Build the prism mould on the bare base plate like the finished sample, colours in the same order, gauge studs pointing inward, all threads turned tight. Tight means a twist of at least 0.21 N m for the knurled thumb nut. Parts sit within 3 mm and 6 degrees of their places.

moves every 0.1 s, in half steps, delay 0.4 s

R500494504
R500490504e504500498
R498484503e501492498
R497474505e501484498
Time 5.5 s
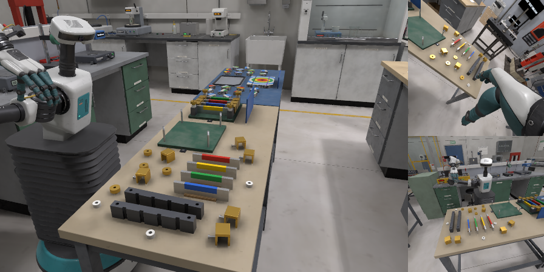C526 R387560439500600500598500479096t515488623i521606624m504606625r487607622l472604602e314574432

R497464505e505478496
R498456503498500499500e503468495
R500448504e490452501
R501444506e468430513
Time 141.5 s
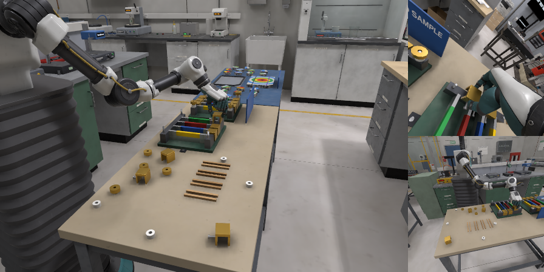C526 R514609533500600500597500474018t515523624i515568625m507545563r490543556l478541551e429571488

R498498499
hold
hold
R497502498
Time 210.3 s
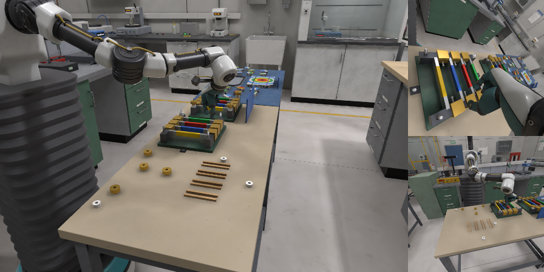C526 R507602512503600503459498591019t515523624i515571626m506544574r490540566l479539559e444542465

B508491479
hold
hold
hold
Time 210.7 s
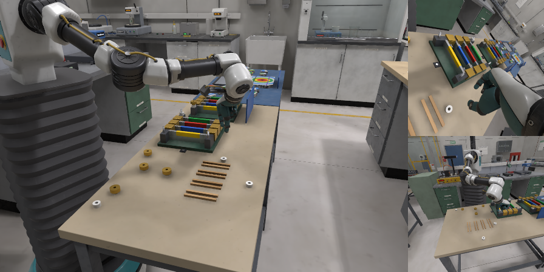C526 R519602483504600503476498597019t515523624i515571626m506544574r490540566l479539559e448542447

hold
hold
hold
hold
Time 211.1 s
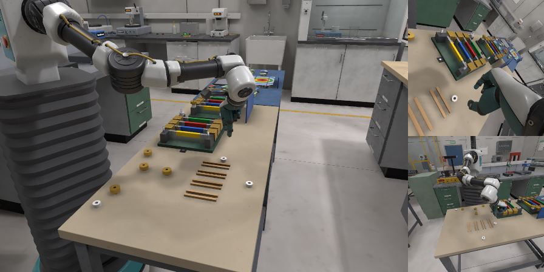C526 R521602477504600503479498598019t515523624i515571626m506544574r490540566l479539559e448541443

hold
hold
hold
R498498503500506500500t500498500i500501500
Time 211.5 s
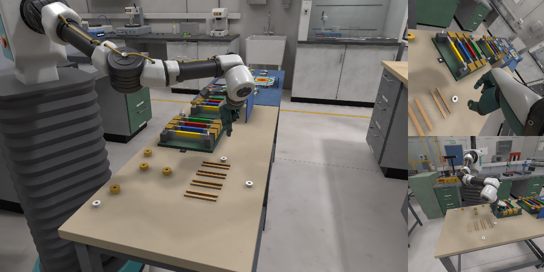C526 R520602477504600503479498598019t515523624i515571626m506544574r490540566l479539559e449542444

R500500504500516500500
R505504508500530500500
R508508510500542500500
R511510512500552500500
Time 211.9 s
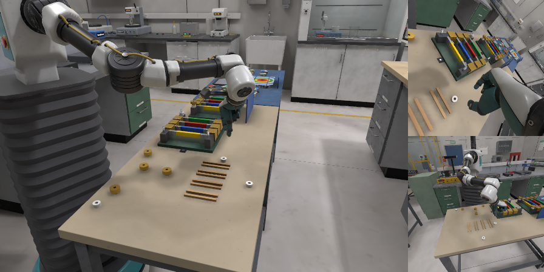C526 R520602477504600503479498598019t515523624i515571626m506544574r490540566l479539559e449542444

R513510513500558500500
R513510513500558500500
R513510513500554500500
R511510512500550500500
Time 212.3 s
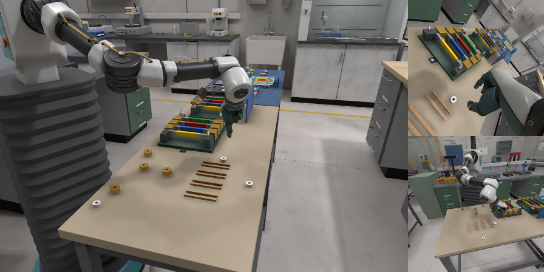C526 R522604478504600502498498600021t515522624i515572626m506544574r490540566l479539559e446540439

R511508512500546500500
R509508512500544500500
R509508512500544500500
R511508512500546500500
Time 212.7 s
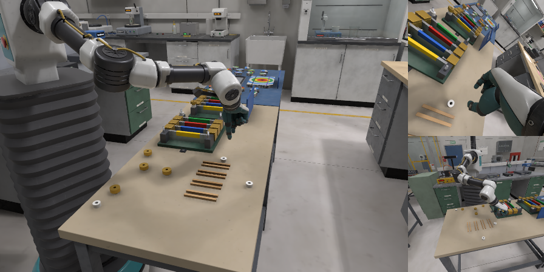C526 R525606480504600500537499593021t515521624i515572626m506544574r490540566l479539559e443538433

R511510512500546500500
R511510512501550498500
R511510512500552500500
R508512510500556500500
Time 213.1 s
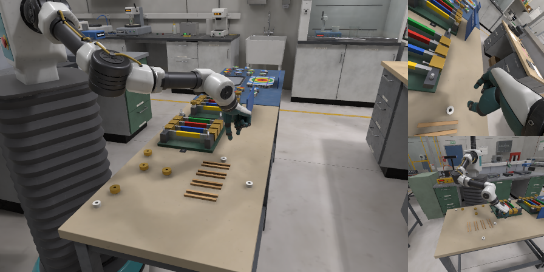C526 R528609482503600499564499577021t515521624i515572626m506544574r490540566l479539559e440542433

R501516506500558500500
R491518499500558500500
R484516492500558500500
R473516483500560500500
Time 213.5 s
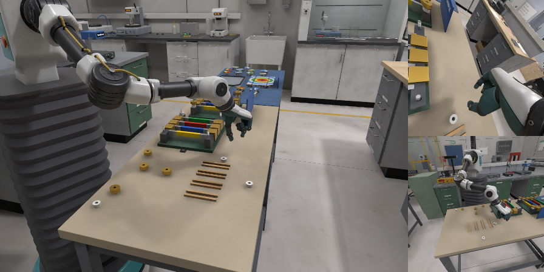C526 R530611484502600499586499551021t515521624i515572626m506544574r490540566l479539559e437552437

R464516478502560501500
R456518473502560501500
R455516470503556499500
R459520472500548500500
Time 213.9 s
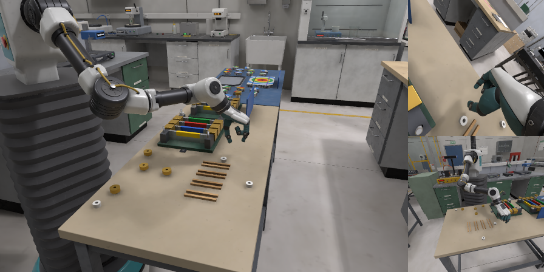C526 R530615484501600498599500512021t515521624i515572626m506544574r490540566l479539559e433562444

R469520478500536500500
R480518490500522500500
R490512496
hold
